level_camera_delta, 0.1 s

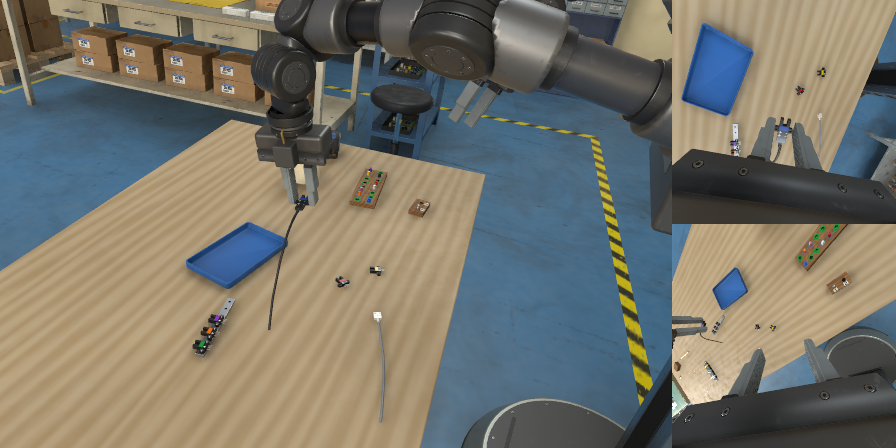R 263 329 908, -41 91 -8, 66 36 66, 55. L -21 425 745, 18 98 4, 93 -15 -33, 25. Camera 616, 4 54 84, 100 -8 0

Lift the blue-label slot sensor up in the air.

R499486504495512514495 L545476537501487487475
